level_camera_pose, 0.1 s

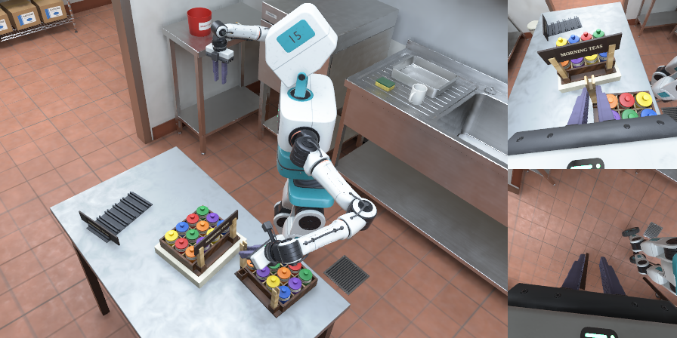R -120 1157 1829, 0 100 0, 84 0 -55, 34. L 18 1233 877, -49 72 49, 71 0 71, 17. Base. Camera 1406, 3 69 72, 100 -4 0
R470789707500600500584500445034 L505808469451572549571500571017 B500500500

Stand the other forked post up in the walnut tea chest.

L504814470453571553575500566000
